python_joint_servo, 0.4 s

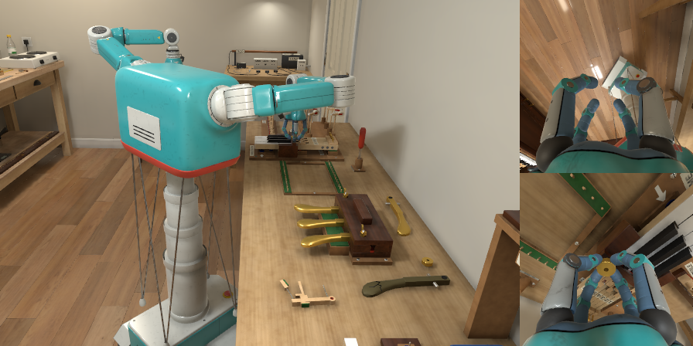R joints 85 51 -78 106 -87 83 -152, 438 -162 945, 0 0 -100, 72 70 0, 19, tips 0 -17 122, 17 0 122, 0 16 123, -16 0 123. L joints 82 114 -69 127 -68 90 17, 301 443 1069, 1 0 -100, 96 -27 1, 36, tips 0 25 123, 25 0 123, 0 -24 123, -25 0 123. Torso joints 434. Base. Camera -738 -1110 1460, 66 63 -41, 70 -71 2
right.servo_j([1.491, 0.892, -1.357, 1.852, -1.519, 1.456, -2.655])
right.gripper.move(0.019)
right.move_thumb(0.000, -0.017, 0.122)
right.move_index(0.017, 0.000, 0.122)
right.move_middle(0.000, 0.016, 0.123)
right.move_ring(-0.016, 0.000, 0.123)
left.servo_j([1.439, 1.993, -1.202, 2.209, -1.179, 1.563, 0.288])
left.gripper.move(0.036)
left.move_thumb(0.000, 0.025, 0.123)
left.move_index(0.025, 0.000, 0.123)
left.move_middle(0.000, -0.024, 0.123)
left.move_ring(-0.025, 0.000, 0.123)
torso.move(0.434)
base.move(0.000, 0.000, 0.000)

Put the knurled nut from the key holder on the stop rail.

right.servo_j([1.481, 0.889, -1.354, 1.852, -1.529, 1.455, -2.860])
right.gripper.move(0.004)
right.move_thumb(0.000, -0.001, 0.114)
right.move_index(-0.004, -0.001, 0.111)
right.move_middle(-0.001, -0.006, 0.110)
right.move_ring(0.007, -0.001, 0.110)
left.move_middle(0.000, -0.025, 0.123)
